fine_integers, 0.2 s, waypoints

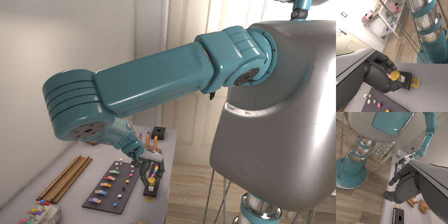R 423 -186 265, 0 0 -100, -51 86 0, 10, tips 15 29 124, 15 65 125, 6 43 74. L 271 264 57, 0 1 -100, -3 100 1, 29, tips 15 -25 124, 23 -68 125, 7 -69 125. Base. Camera -216 610 532, 73 -59 -35, -61 -79 7
42303,-18556,26473,8281,-30286,38,1015,1510,2889,12415,1504,6466,12511,614,4343,7416,27119,26416,5725,443,-31400,-83,2876,1536,-2470,12439,2339,-6820,12532,679,-6872,12549,0,0,0

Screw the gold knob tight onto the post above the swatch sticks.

42322,-18571,26459,8282,-30285,48,1016,1459,2878,12425,1459,6531,12520,606,4338,7354,27049,26296,5778,4940,-31027,-39,2855,1533,-2443,12439,2381,-6782,12530,676,-6817,12545,0,-7,3
